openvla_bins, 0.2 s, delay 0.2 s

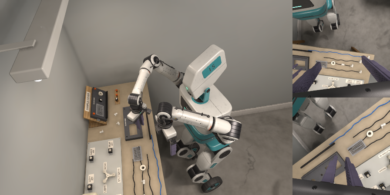R -37 178 1390, 11 64 76, -60 65 -47, 24. L 104 225 1105, 11 65 75, 39 67 -63, 128. Base. Camera 1384, -11 -65 -75

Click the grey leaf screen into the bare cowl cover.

123 153 137 131 147 150 48 128 128 128 128 128 128 255 128 128 128
